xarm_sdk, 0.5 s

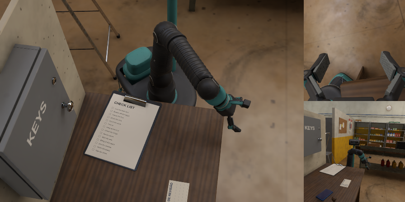R 598 15 928, 43 46 -78, 60 -79 -13, 96. Camera 1008 -623 2210, -45 27 -85, 56 82 -4
arm.set_servo_cartesian([597.8, 15.3, 928.4, -170.3, -37.8, 30.9])
arm.set_gripper_position(850)

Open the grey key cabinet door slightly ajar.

arm.set_servo_cartesian([558.1, -65.1, 974.1, -191.8, -30.7, 34.1])
